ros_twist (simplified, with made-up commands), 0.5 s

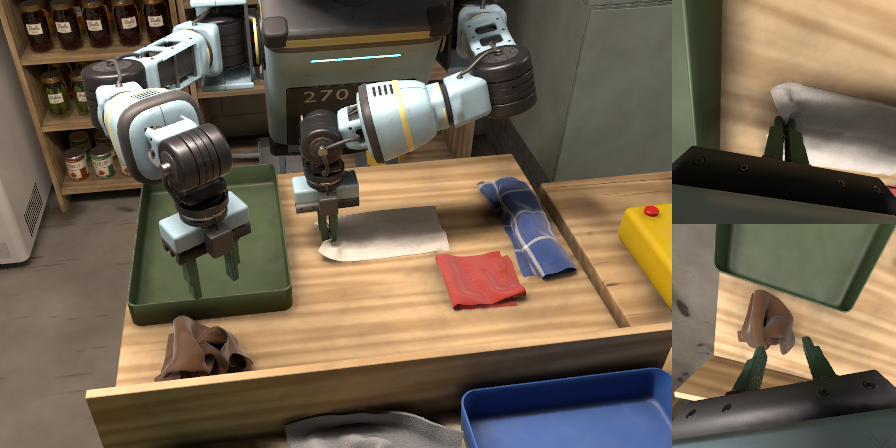R 636 -279 145, -1 -1 -100, -50 86 0, 50. L 399 -86 14, -1 4 -100, 0 100 4, 5. Base. Camera 1396 -199 832, -78 10 -62, 14 99 -1

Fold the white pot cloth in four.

right_twist: {linear: {x: 0.000, y: 0.000, z: 0.000}, angular: {x: 0.00, y: 0.00, z: 0.00}}
right_gripper: {position: 0.050}
left_twist: {linear: {x: 0.000, y: 0.007, z: 0.036}, angular: {x: 0.00, y: 0.00, z: 0.00}}
left_gripper: {position: 0.004}
cmd_vel: {linear: {x: 0.000, y: 0.000}, angular: {z: 0.000}}
